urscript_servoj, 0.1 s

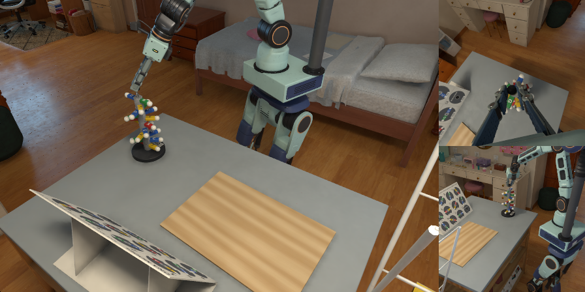R joints 13 17 23 108 134 -36 68, 606 -26 1143, 49 -26 -83, -47 -88 0, 23. Torso joints 433. Base. Camera 892 942 1641, -42 -66 -63, -84 55 -2
servoj([0.2331, 0.3011, 0.3999, 1.8821, 2.3414, -0.6320, 1.1865])
rq_move(213)
set_torso([0.433])
set_base([0.000, 0.000, 0.0000])

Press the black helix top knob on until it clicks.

servoj([0.2277, 0.3087, 0.3927, 1.8876, 2.3254, -0.6211, 1.2025])
rq_move(255)
set_base([0.000, 0.000, -0.0001])
